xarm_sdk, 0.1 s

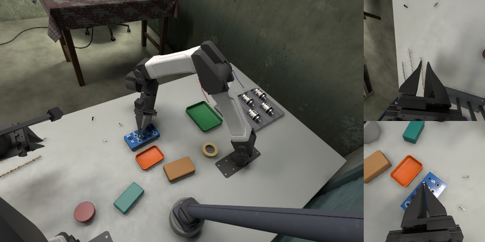R 308 -7 852, -50 47 -73, 61 78 9, 5. L 348 264 943, 33 -18 -93, -93 11 -35, 13. Camera -52 176 1440, 44 -46 -77, -56 -81 16
right.set_servo_cartesian([307.7, -6.9, 851.9, 173.3, -42.7, 146.5])
right.set_gripper_position(53)
left.set_servo_cartesian([348.5, 264.5, 942.8, -159.2, -7.5, -99.4])
left.set_gripper_position(149)

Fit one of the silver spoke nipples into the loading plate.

right.set_servo_cartesian([306.9, -8.3, 844.8, 173.8, -42.7, 146.9])
right.set_gripper_position(0)
left.set_servo_cartesian([348.5, 264.2, 942.8, -159.1, -7.5, -99.4])
